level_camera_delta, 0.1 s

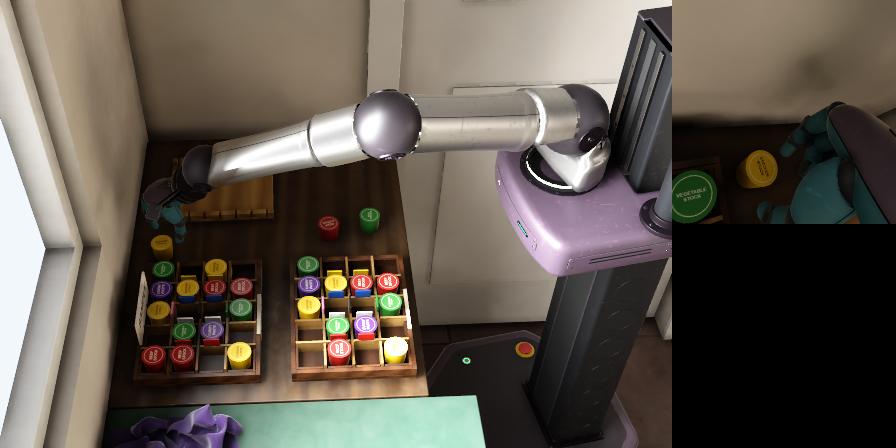R -313 1209 1149, 0 100 0, -80 0 60, 30, tips 15 16 124, 15 78 125, 6 44 74, -10 40 66, -21 39 59. Base. Camera 1287, 0 72 69, 100 0 0

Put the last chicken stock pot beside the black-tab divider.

R484514503500506500499t500501500i500499500m500500500r500500500l500500500 B500500500
